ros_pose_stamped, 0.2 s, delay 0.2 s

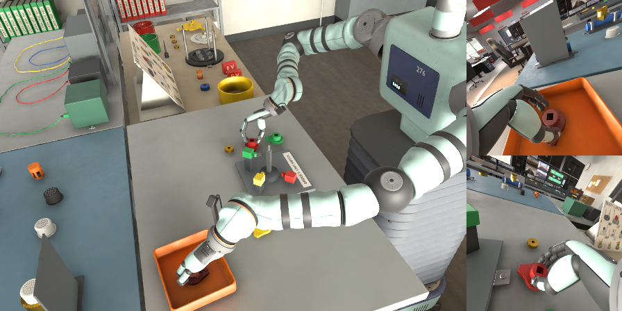R 473 -207 22, 22 32 -92, 82 -58 0, 22, tips 13 23 104, 21 58 105, 6 58 104. L 752 211 34, 17 -30 -94, -87 -50 0, 42, tips 13 -12 104, 20 -67 106, 6 -67 105. Base. Camera 736 682 754, -16 -74 -65, -96 27 -7
right_pose: {position: {x: 0.4729, y: -0.2069, z: 0.0225}, orientation: {x: -0.871, y: -0.449, z: -0.175, w: 0.093}}
right_gripper: {position: 0.0222}
right_thumb: {thumb_x: 0.0133, thumb_y: 0.0234, thumb_z: 0.1037}
right_index: {index_x: 0.0207, index_y: 0.0580, index_z: 0.1050}
right_middle: {middle_x: 0.0059, middle_y: 0.0583, middle_z: 0.1041}
left_pose: {position: {x: 0.7520, y: 0.2106, z: 0.0344}, orientation: {x: 0.852, y: -0.493, z: 0.152, w: 0.089}}
left_gripper: {position: 0.0421}
left_thumb: {thumb_x: 0.0127, thumb_y: -0.0121, thumb_z: 0.1044}
left_index: {index_x: 0.0197, index_y: -0.0668, index_z: 0.1056}
left_middle: {middle_x: 0.0055, middle_y: -0.0668, middle_z: 0.1049}
base: {forward: 0.0000, left: 0.0000, turn_left: 0.000}

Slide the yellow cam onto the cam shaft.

right_pose: {position: {x: 0.4730, y: -0.2073, z: 0.0739}, orientation: {x: -0.871, y: -0.449, z: -0.175, w: 0.094}}
right_gripper: {position: 0.0074}
right_thumb: {thumb_x: 0.0164, thumb_y: 0.0424, thumb_z: 0.0967}
right_index: {index_x: 0.0187, index_y: 0.0480, index_z: 0.1020}
right_middle: {middle_x: 0.0048, middle_y: 0.0483, middle_z: 0.1011}
left_pose: {position: {x: 0.7123, y: 0.1975, z: 0.0841}, orientation: {x: 0.821, y: -0.541, z: 0.151, w: 0.100}}
left_gripper: {position: 0.0422}
left_thumb: {thumb_x: 0.0127, thumb_y: -0.0116, thumb_z: 0.1044}
left_index: {index_x: 0.0196, index_y: -0.0667, index_z: 0.1056}
left_middle: {middle_x: 0.0055, middle_y: -0.0667, middle_z: 0.1048}
base: {forward: -0.0001, left: -0.0001, turn_left: 0.000}
